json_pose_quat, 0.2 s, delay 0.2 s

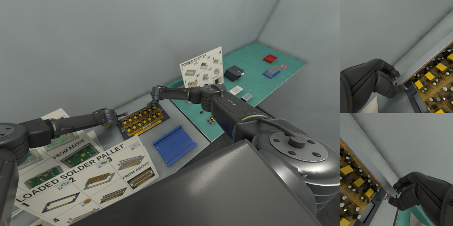R 652 -159 880, 7 -25 -97, 98 18 2, 12, tips 14 27 104, 21 52 105, 6 52 105, -9 36 47, -18 35 43. L 595 131 881, 2 1 -100, -98 -18 -2, 12, tips 12 -27 104, 20 -51 105, 3 -51 105, -9 -36 47, -18 -35 43. Base. Camera 121 -29 1502, 52 -23 -83, -40 -92 0
{"right": {"position": [0.652, -0.159, 0.880], "rotation": [0.107, 0.635, 0.762, -0.074], "gripper": 0.012, "thumb": [0.014, 0.027, 0.104], "index": [0.021, 0.052, 0.105], "middle": [0.006, 0.052, 0.105], "ring": [-0.009, 0.036, 0.047], "little": [-0.018, 0.035, 0.043]}, "left": {"position": [0.595, 0.131, 0.881], "rotation": [0.010, -0.769, 0.639, -0.007], "gripper": 0.012, "thumb": [0.012, -0.027, 0.104], "index": [0.020, -0.051, 0.105], "middle": [0.003, -0.051, 0.105], "ring": [-0.009, -0.036, 0.047], "little": [-0.018, -0.035, 0.043]}, "base": [0.000, 0.000, 0.000]}

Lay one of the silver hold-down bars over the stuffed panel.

{"right": {"position": [0.648, -0.160, 0.870], "rotation": [0.102, 0.638, 0.760, -0.076], "gripper": 0.000, "thumb": [0.018, 0.055, 0.091], "index": [0.018, 0.037, 0.099], "middle": [0.004, 0.039, 0.099]}, "left": {"position": [0.595, 0.130, 0.872], "rotation": [0.005, -0.766, 0.642, -0.003], "gripper": 0.000, "thumb": [0.016, -0.054, 0.091], "index": [0.017, -0.036, 0.098], "middle": [0.004, -0.036, 0.097], "ring": [-0.009, -0.035, 0.047]}}
